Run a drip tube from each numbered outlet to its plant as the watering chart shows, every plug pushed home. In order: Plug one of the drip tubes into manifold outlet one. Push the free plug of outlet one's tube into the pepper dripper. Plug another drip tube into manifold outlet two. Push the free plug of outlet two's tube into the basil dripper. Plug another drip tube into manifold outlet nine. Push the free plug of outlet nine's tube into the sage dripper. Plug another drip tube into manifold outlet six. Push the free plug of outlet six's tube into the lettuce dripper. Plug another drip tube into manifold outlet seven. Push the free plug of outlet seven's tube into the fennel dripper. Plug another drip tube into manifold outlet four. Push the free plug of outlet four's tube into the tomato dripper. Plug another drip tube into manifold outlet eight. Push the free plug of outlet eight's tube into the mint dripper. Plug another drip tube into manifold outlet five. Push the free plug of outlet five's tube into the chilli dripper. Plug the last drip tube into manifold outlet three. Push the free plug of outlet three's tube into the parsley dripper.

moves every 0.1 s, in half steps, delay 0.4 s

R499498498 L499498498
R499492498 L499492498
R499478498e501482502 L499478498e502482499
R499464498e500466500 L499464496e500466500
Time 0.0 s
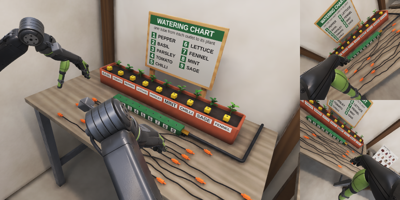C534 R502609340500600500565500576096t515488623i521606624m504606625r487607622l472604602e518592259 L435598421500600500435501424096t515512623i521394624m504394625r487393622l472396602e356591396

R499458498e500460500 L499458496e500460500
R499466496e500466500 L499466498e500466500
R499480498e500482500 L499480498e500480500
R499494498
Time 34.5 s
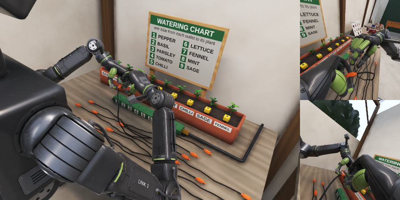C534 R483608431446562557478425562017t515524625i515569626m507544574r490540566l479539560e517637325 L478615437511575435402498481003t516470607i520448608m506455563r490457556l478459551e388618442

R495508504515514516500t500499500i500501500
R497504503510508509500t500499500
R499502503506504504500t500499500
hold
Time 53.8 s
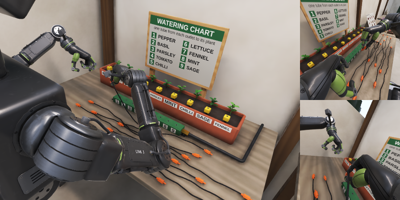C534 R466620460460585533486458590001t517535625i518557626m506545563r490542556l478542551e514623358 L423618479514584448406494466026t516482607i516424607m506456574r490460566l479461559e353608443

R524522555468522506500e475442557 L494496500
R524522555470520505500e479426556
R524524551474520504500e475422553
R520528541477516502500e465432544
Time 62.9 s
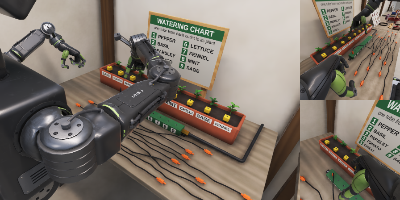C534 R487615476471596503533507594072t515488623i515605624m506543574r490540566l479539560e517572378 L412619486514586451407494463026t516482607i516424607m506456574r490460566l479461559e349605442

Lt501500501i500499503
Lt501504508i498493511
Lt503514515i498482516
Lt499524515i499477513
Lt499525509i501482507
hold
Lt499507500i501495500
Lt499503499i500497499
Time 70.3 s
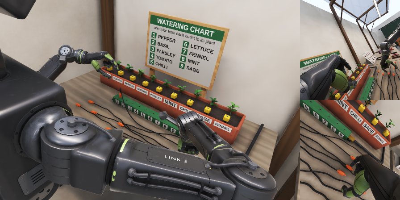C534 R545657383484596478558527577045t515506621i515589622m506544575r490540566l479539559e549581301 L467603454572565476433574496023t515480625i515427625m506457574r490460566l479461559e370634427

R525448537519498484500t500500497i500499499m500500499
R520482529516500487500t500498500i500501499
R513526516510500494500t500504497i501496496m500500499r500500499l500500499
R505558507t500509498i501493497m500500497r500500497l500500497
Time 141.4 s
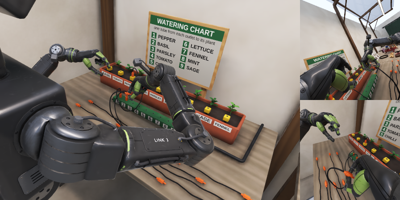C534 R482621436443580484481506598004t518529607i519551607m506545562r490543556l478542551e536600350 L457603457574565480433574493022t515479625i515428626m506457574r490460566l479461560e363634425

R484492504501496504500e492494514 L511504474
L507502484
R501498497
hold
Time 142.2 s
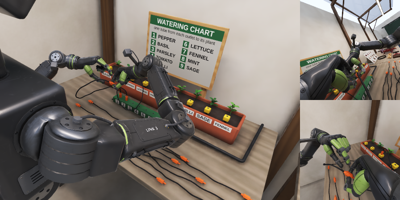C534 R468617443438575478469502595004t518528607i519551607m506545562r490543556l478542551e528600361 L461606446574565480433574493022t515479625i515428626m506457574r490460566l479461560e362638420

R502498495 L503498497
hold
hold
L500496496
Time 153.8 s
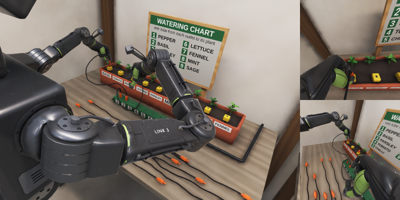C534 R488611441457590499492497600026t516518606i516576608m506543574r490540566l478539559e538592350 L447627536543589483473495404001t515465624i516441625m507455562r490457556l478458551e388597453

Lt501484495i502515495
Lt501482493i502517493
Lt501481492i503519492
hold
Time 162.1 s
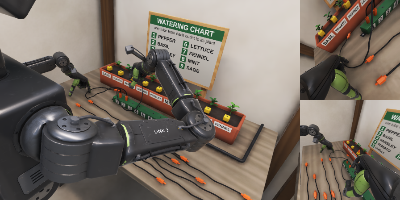C534 R488611441457590499492497600026t516518606i516576608m506543574r490540566l478539559e538592350 L413660493487599489430483431072t515512623i515394623m507456574r490460566l479461559e344614434

L472496477
L470498477
L470498477
L472496477
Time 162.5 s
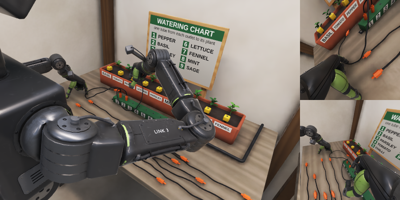C534 R488610441457590499492497600026t516518606i516576608m506543574r490540566l478539559e538592350 L409660489487599489430484431072t515512623i515394623m507456574r490460566l479461559e338612431

L472498477
L470498477
L470498477
L470496477
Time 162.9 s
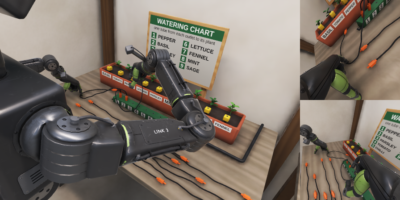C534 R488611441457590499492497600026t516518606i516576608m506543574r490540566l478539559e538592350 L402660485487599490430484431072t515512623i515394623m507456574r490460566l479461559e330607428

L470496479
L476488482
L484478487
L497466493i500501500
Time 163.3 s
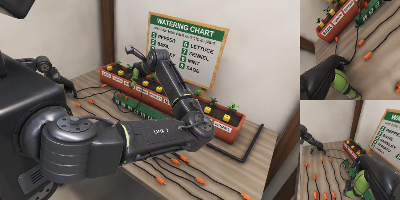C534 R488611441457590499492497600026t516518606i516576608m506543574r490540566l478539559e538592350 L396660481487599490429484431072t515512623i515394623m507456574r490460566l479461559e323599425

L504458500
L505462502
L505470502
L504482499
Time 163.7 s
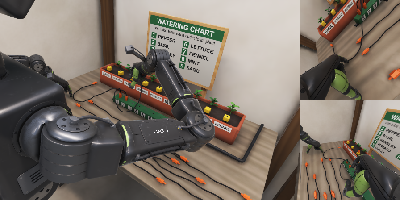C534 R488611441457590499492497600026t516518606i516576608m506543574r490540566l478539559e538592350 L393656478487599490429484431072t515512623i515394623m507456574r490460566l479461559e320589425

hold
hold
L499498498
hold
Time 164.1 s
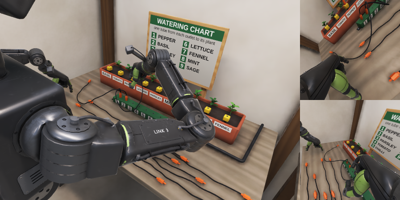C534 R488611441457590499492497600026t516518606i516576608m506543574r490540566l478539559e538592350 L394650479487599490429484431071t515512623i515395623m507456574r490460566l479461559e320587426

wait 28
R521502481501500497500 L504496516507508502500t500487501i500514502
R541506462502500493500e522494462 L508496538511516502500t500484500i500519496
R563512447500498489500 L514494557518522502500t500485498i500517494
R577514438499496487500 L516494569522526502500t500490493i501515483
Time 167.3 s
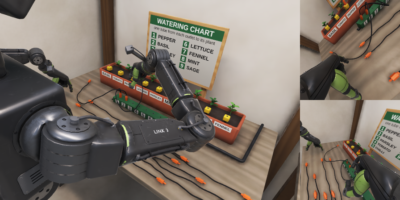C534 R488611441457590499492497600026t516518606i516576608m506543574r490540566l478539559e538592350 L394650479487599489429483431071t515512623i515395623m507456574r490460566l479461559e320587426

R581516432499498487500 L518494573525530503500t500488486i501511487
R581516432501498487500 L516494575525530503500t500490486i501510491
R580516430501496487500 L515494576525530503500t501489489i500503498
R583516431501496485500 L515494576525530503500t500496494i500502499
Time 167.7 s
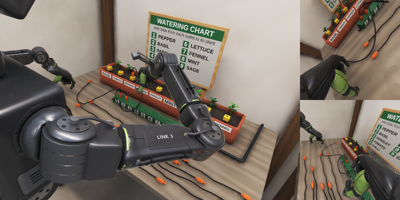C534 R500613431464593499490497599026t516518606i516576608m506543574r490540566l478539559e544591338 L396650492485599503420490441043t515494622i515417617m507456574r490460566l479461559e326598428

R583518431499498486500 L515494576524530501500t500497498
R583518431499498487500e506486427 L515496576524530501500i500502499
R583516431501498487500e503480426 L518500573525530503500t501495499i501505498m500500499r500500498l500500499
R583516431501498485500e499486432 L522502569525530503500t500499500i500502500m499500500r500500499l501500500
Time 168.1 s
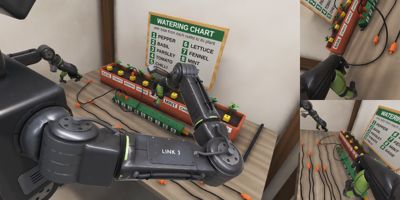C534 R519617416474596499488498599026t516518606i516576608m506543574r490540566l478539559e548591321 L399649509486596524409496460026t516482607i516426608m507456574r490460566l479461559e335605433

R581518432499498486500e495490438 L526510561525530503500t501499500i500499501r499500500
R581516432499496487500 L529516553525530503500m500500501r500500501l500500501
R581516432501496487500 L528522545524528501500
R581518432501498485500 L525524535520522501500
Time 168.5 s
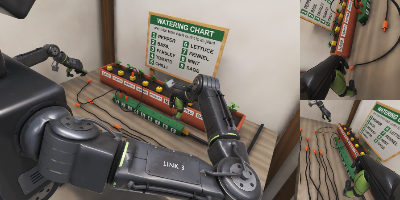C534 R537622402484599499486499599026t516518606i516576608m506543574r490540566l478539559e548588304 L403649527492590542402500481021t516479606i517430606m506456574r490460565l479461559e347609439

R573514439499498487500 L517518521513514501500
R561510448500498489500 L508512510507508502500
R540508465 L501506502
R521504481500500496500
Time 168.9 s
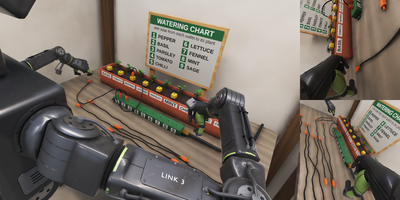C534 R555626387494600499484500599026t516518606i516576608m506543574r490540566l478539559e546585292 L410654538501582557400500501023t517479606i517427608m506456574r490460566l478461560e360611444

hold
R501498497
hold
hold
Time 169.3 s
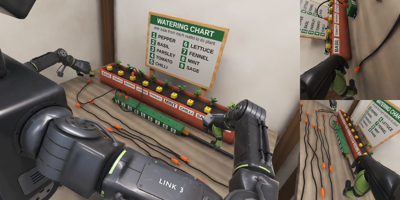C534 R565628379499600499483501599026t516518606i516576608m506543574r490540566l478539559e545584287 L411656539502581559400499505023t517479606i517427608m506456574r490460566l478461560e363611444

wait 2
R497498499
R496498500 L497498499
R496498500 L496498501
hold
L499496498
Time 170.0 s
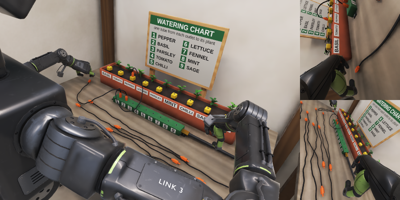C534 R566628379500600499483501599026t516518606i516576608m506543574r490540566l478539559e545584287 L411656539502581559400499505023t517479606i517427608m506456574r490460566l478461560e363611444

hold
L499500498t500495500i500505500
L506508500
L513516501i500505500
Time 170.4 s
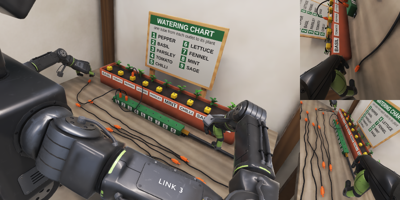C534 R565628379500600499483501599026t516518606i516576608m506543574r490540566l478539559e545584287 L411656540502581559400499505023t517479606i517427608m506456574r490460566l478461560e363611444

L516526502500498500500t500497500i500504500
L515530501
L509528501i500502500
L504522499502498499500
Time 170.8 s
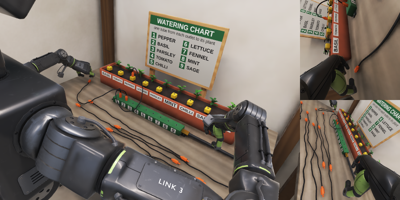C534 R565628379500600499483501599026t516518606i516576608m506543574r490540566l478539559e545584287 L412658540502581559400499505016t517475606i517432608m506456574r490460566l478461560e365612445

L499516498t500498499i501505498m500500499r500500499l500500499
L499510498t500499500i500501500m499500500r499500500l501500500
Lt501496498i501504498m500500499r500500499l500500499
Lt501500500i499497501m500500501r500500501l501500500
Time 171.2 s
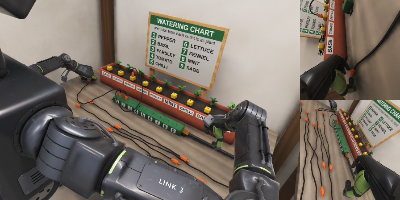C534 R565628379500600499483501599026t516518606i516576608m506543574r490540566l478539559e545584287 L414664541501581559400499503013t517473606i517434608m506456574r490460566l478461560e369613445

hold
Lt500501501i499496502l500500501
Lt500496501i500503501
hold
Li501505500
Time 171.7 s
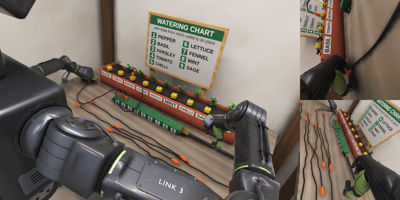C534 R565628379500600499483501599026t516518606i516576608m506543574r490540566l478539559e545584287 L414666541501580559400500503010t518471606i518436607m506456574r490460566l479461559e370614445

Lt500497500i501505500
Li501505500
Li500505500
Lt500501499i500501499m500500499r500500499l500500499
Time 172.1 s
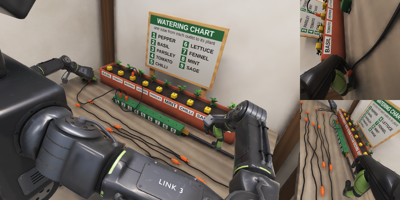C534 R565628379500600499483501599026t516518606i516576608m506543574r490540566l478539559e545584287 L414666541501580560400500503005t518468606i518438608m506456575r490460566l478461560e370614445

Lt501498498i501503498m500500497r500500498l501500498
Lt501494496i501506496r500500497l501500497
Lm500500497r500500497
Lt500493497i501507497m500500497r500500497l501500497
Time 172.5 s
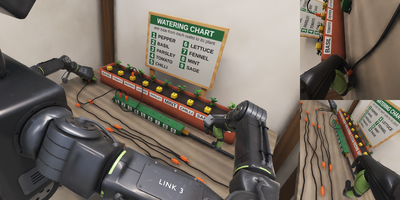C534 R565628379500600499483501599026t516518606i516576608m506543574r490540566l478539559e545584287 L415666540501580559400500503003t517467607i518441608m506456575r490460566l478461560e370614445

Lt500494498m500500497r500500497
Lm500500497r500500497l501500498
Lm500500497r500500497l500500498
Lt501493498i502508497m500500497l500500498
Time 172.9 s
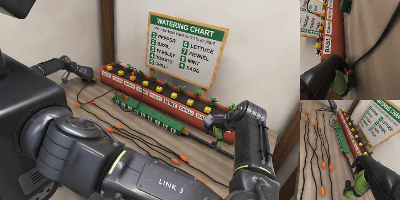C534 R565628379500600499483501599026t516518606i516576608m506543574r490540566l478539559e545584287 L414666541501580559400500503002t518466605i518441607m506456571r490460563l479461557e370614445

Lm500500497r500499497l500500498
hold
Lm500500497l500499498
hold
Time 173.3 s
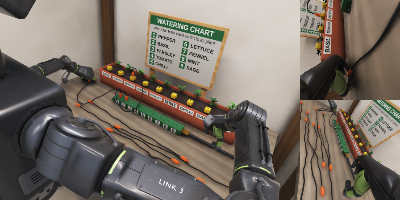C534 R565628379500600499483501599026t516518606i516576608m506543574r490540566l478539559e545584287 L414666540501580559400500503002t518466606i519442607m507456567r490460560l479461554e370614445

Lm500499498r499499499
L497496497
L496486495l500499499
L498468488500504500500t501495497i500507496r500499499
L497448475500508500500t501497498i500505497
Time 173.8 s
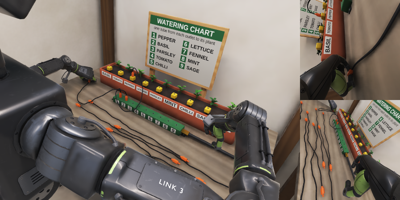C534 R565628379500600499483501599026t516518606i516576608m506543574r490540566l478539559e545584287 L415665541501580560400500503001t518465606i520442608m507456563r491459558l479460552e370614445

L495430459500510500500t501498499i500504498m500500501r500499500l500499500
L493418445500514500500t500497499l500500501
L492414436500518500500i500505497
L496412435499520498500t500495498r500499500
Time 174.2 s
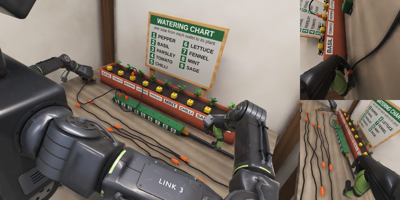C534 R565628379500600499483501599026t516518606i516576608m506543574r490540566l478539559e545584287 L414661539502580559400499505002t518466606i519442608m507455563r490458556l478459551e364613443

L504412434499520498500i501506496m500500499r500499499l500499500e448468492
L514416432500518500500t501494497i502507496
L523418431498518501500t501493497i502508496
L530420428497520499500
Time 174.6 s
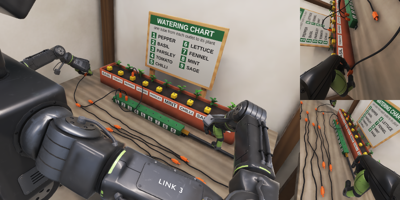C534 R565628379500600499483501599026t516518606i516576608m506543574r490540566l478539559e545584287 L413644527508580559401498516002t518466606i518442608m507455564r490458557l478459552e349610440

L533420429499520498500t501492497i501508495
L533422429499518498500
L534420429499518498500
L535422430497520499500
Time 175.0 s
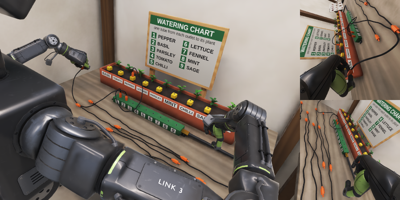C534 R565628379500600499483501599026t516518606i516576608m506543574r490540566l478539559e545584287 L418626512516580558404498530002t518466606i519442608m507455563r490457556l478458551e342604439

L542430432498520501500
L552440430500518500500
L564450432499518498500t501495498i501506496l501500499
L571458436499518498500t500497499i500504497l501500500
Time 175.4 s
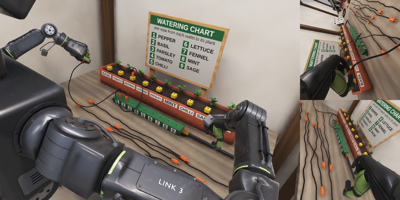C534 R565628379500600499483501599026t516518606i516576608m506543574r490540566l478539559e545584287 L426610496525580555410499543002t518466606i519442608m507455563r490457556l478458551e342599441

L576464436500520500500m500500501r500500501l501501501
L578466435500520500500m500500502r500501501
L580466435499518498500
L578466435499518498500
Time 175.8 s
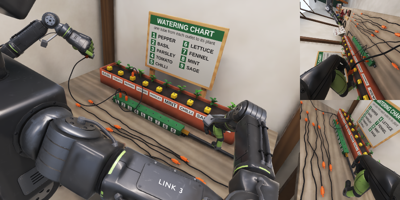C534 R565628379500600499483501599026t516518606i516576608m506543574r490540566l478539559e545584287 L438598481532580550416499555002t518466606i519442608m507455563r490457556l478458551e352599446

L579474437500518500500
L579488437500518500500
L577506440499520498500
L578522442499520498500
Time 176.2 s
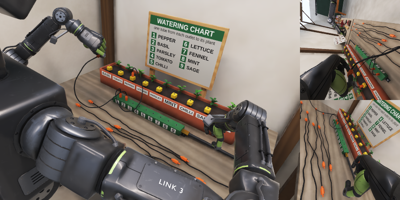C534 R565628379500600499483501599026t516518606i516576608m506543574r490540566l478539559e545584287 L456591467539580545425499566002t518466606i518442608m507455564r490458557l478459552e369597452

L578532442500518500500
L578536442499518498500
L578536442499518498500t500496499i501505498
L578538442500518500500t500495498i501506497m500500499
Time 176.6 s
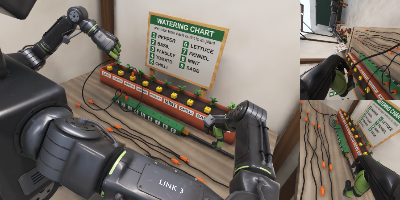C534 R565628379500600499483501599026t516518606i516576608m506543574r490540566l478539559e545584287 L474590454545581539435499576002t518466606i518442608m507455565r490458557l478459552e386598453

L576538442499518498500i501507496r500499499l500500499
L575540445499518498500t501493498i502508496
L567550452502520499500t501493497i502508495m500500499l500499499
L559564460501520497500t501492497i502509495
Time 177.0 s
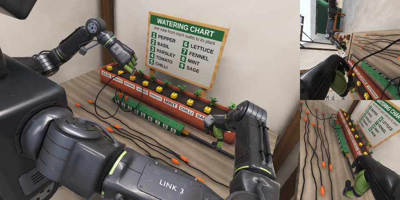C534 R565628379500600499483501599026t516518606i516576608m506543574r490540566l478539559e545584287 L493599441549581532446499584002t518466606i518442608m507455565r490458557l478459552e401601449

L548580468499518498500
L540588476499518498500
L537594479500518500500
L536596477500518500500
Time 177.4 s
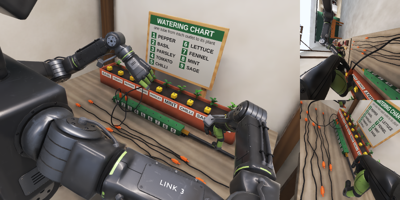C534 R566628379500600499483501599026t516518606i516576608m506543574r490540566l478539559e545584287 L510610429553581525459499591002t518466606i519442608m507455563r490457556l478458551e413605443

L534592478499518498500t501493497i501508495
L531588481501516497500i501509495
L521582488502510499500
L512574491500506500500t501492497
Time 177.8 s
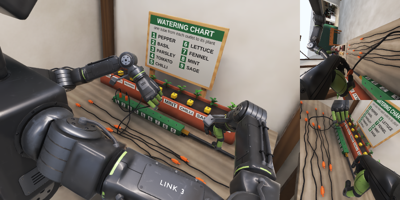C534 R565628379500600499483501599026t516518606i516576608m506543574r490540566l478539559e545584287 L520630424556581517472500596002t518466606i519442608m507455563r490457556l478458551e419612435

L502566495t501494498i502507496e509510484
L497556499i501507496e503502497
L496548501t500497499i501505497e501502497
L496540501m500500501e505502496
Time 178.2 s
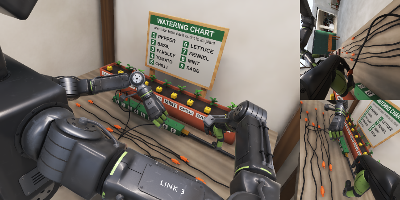C534 R566628379500600499483501599026t516518606i516576608m506543574r490540566l478539559e545584287 L526650420558581511482499598002t518466606i518442608m507455563r490457556l478458551e425617428

L497528499r500501501l501501501e505500496
L497516499m500500502e504496499
L497508499
hold
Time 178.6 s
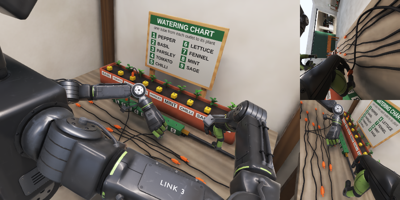C534 R565628379500600499483501599026t516518606i516576608m506543574r490540566l478539559e545584287 L527662420558581510483500598002t518466607i518442608m507455563r490457556l478458551e425618427

hold
hold
hold
L497498499t500498500i500502499
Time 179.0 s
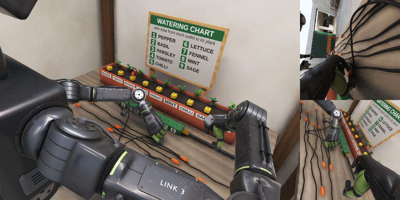C534 R565628379500600499483501599026t516518606i516576608m506543574r490540566l478539559e545584287 L527666420558581510483500598002t518466607i518442608m507455565r490458557l479459552e425617427

L497500499t500499500i500501500
Lt500502500i500498500
Lt500505501i499496500
Lt499511499i499488499m500501502r500500502l500501502
Lt499514500i498484499m500501505l500501503
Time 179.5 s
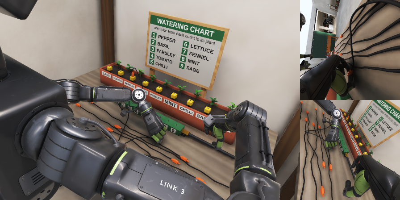C534 R565628379500600499483501599026t516518606i516576608m506543574r490540566l478539559e545584287 L527666420558581510483500598003t518467607i518442608m507455565r490458557l479459552e425618427

Lt499514500m500501507r500502506
Lt499504500i499495500m500500506l501502503
L496494500t500498499i500501500m500500504r499500504l501502503
L496490500r500500502
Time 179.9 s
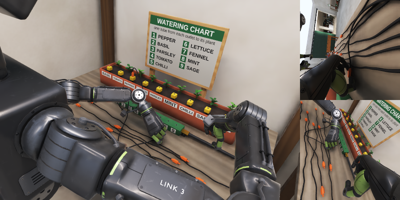C534 R565628379500600499483501599026t516518606i516576608m506543574r490540566l478539559e545584287 L527667420558581510483500598018t517477607i517431608m507456567r490458559l479460553e425618427

L498482501t500497500m500500501r500500502l500500502
L498472501
L494458502497496499500m500500501r500500502
L491446505491492499500l500500501
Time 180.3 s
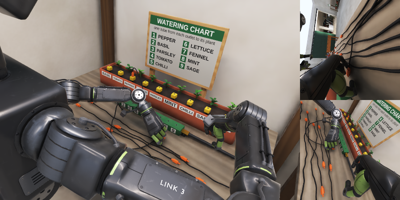C534 R565628379500600499483501599026t516518606i516576608m506543574r490540566l478539559e545584287 L526666420558581510483500598023t517480606i516427608m507456573r490459564l479462557e425618427

L488432507482486498500
L483420511475482497500l500499501
L476418516471478496500
L469424519471476496500
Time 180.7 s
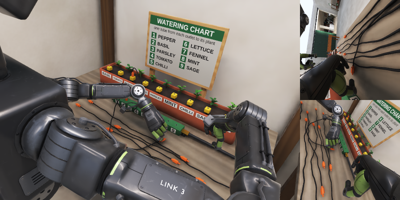C534 R565628379500600499483501599026t516518606i516576608m506543574r490540566l478539559e545584287 L526658420558581510480503598021t516478607i517427608m507456574r490460566l479462558e423616430

L454436526471476496500e444504528
L440446534469478497500
L432454540469478497500
L427460539471476496500
